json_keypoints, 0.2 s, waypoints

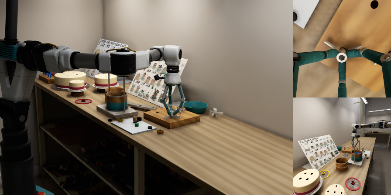R 516 -568 63, 0 0 -100, 98 -19 0, 13, tips 0 -14 198, 11 8 199, -10 6 198. Base. Camera -1084 -1694 674, 75 60 -26, 63 -78 0
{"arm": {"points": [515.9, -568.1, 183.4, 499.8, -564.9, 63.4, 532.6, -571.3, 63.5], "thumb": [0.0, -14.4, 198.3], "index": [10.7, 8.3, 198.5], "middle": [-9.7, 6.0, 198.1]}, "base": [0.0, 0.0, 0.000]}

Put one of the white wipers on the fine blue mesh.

{"arm": {"points": [516.0, -563.8, 216.6, 506.1, -561.9, 96.6, 526.2, -565.6, 96.6], "thumb": [0.0, 1.1, 193.3], "index": [-8.2, -6.1, 189.8], "middle": [8.5, -4.8, 190.3]}}
